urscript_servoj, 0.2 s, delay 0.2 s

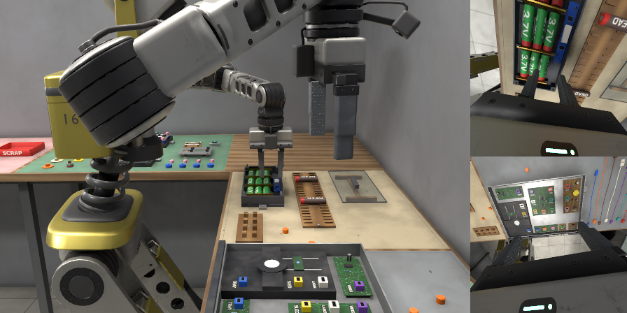R joints 141 81 -111 108 -72 115 -150, 329 -399 315, 0 0 -100, 0 -100 0, 110. L joints 77 56 -89 126 78 -86 153, 343 197 75, 0 1 -100, 99 -13 0, 37. Torso joints 374. Base. Camera 177 -937 449, 6 96 -27, 100 -7 -3
servoj([2.4684, 1.4070, -1.9436, 1.8927, -1.2601, 2.0105, -2.6125]) # right
rq_move(0) # right
servoj([1.3445, 0.9842, -1.5599, 2.2016, 1.3606, -1.5063, 2.6663]) # left
rq_move(169) # left
set_torso([0.374])
set_base([0.000, 0.000, 0.0000])

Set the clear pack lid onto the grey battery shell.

servoj([2.4672, 1.4080, -1.9446, 1.8942, -1.2613, 2.0086, -2.6126]) # right
servoj([1.3995, 0.8571, -1.5337, 1.8284, 1.4360, -1.5154, 2.4155]) # left
rq_move(163) # left
set_base([0.000, 0.000, -0.0002])
